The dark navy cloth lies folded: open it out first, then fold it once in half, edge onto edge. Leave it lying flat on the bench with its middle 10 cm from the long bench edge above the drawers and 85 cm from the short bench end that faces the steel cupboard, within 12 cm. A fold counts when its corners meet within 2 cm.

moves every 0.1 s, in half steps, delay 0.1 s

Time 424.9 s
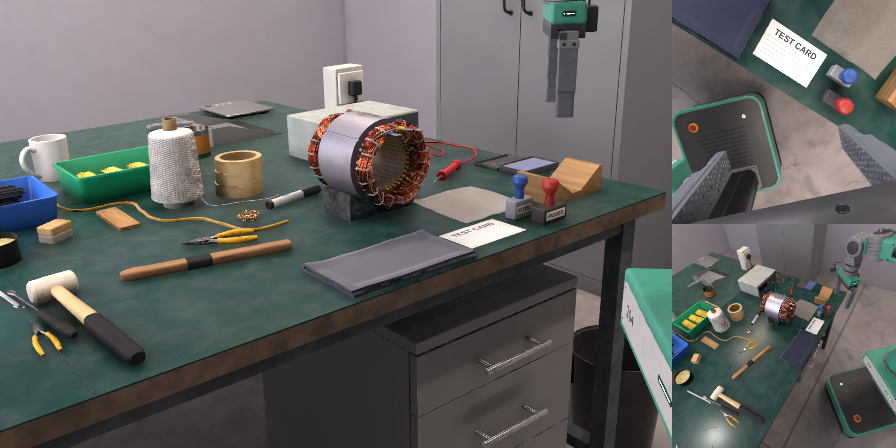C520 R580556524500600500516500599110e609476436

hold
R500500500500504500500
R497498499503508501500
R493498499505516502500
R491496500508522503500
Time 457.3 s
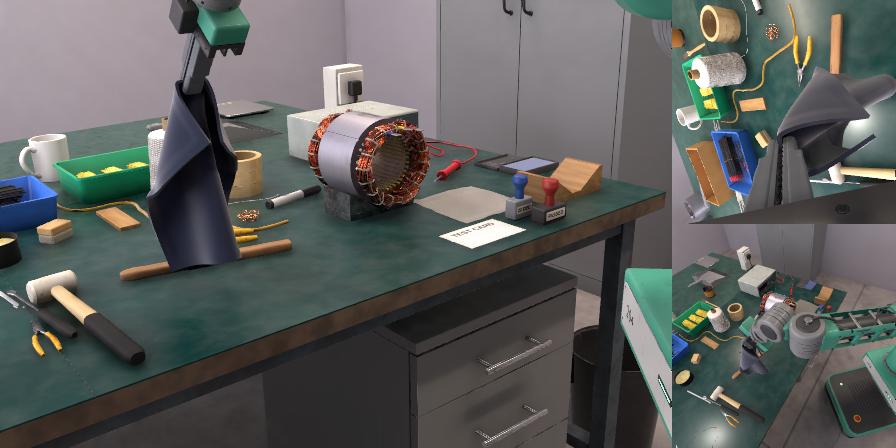C520 R448538498463577552545564438002e557497437

hold
hold
hold
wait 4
R500504500500502500500
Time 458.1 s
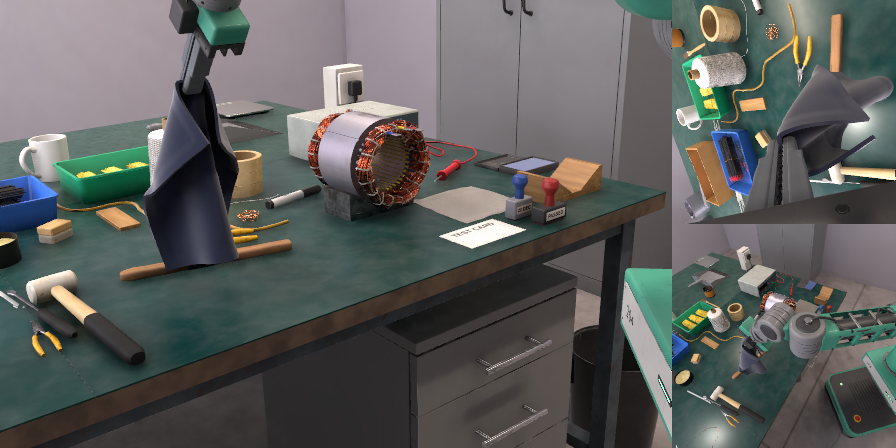C520 R448538498463577552545564438002e557497437

R500508500
R503516497
R506520495501500502500
R507526492
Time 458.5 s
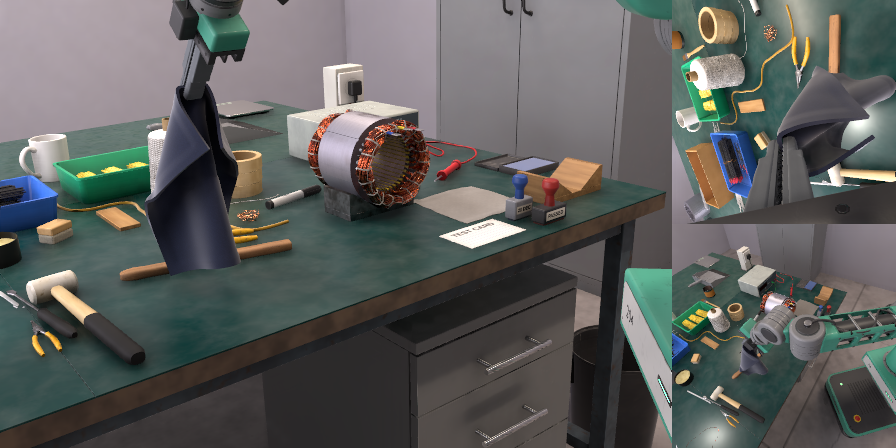C520 R449541498463577552544564437002e557497437

R507530492
R507532490502500499500
R508532490503500501500
R510530489
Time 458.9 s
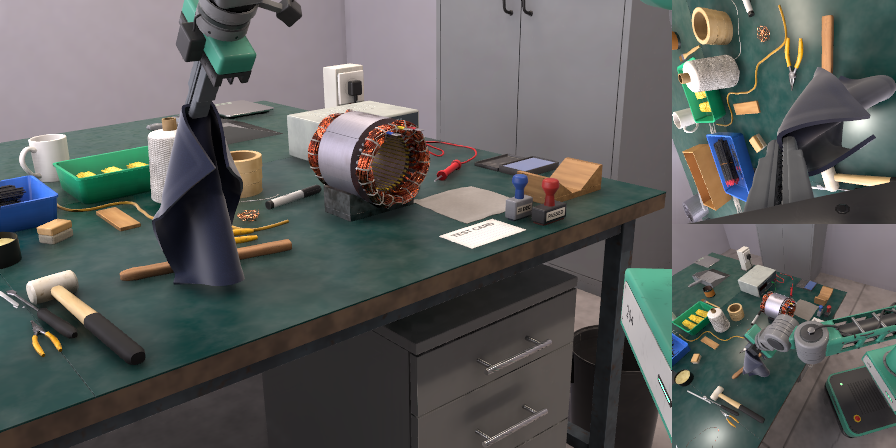C520 R450547496462576554544566438002e561495436

R512530488501500502500
R512532488
R512532488503500501500
R513530485
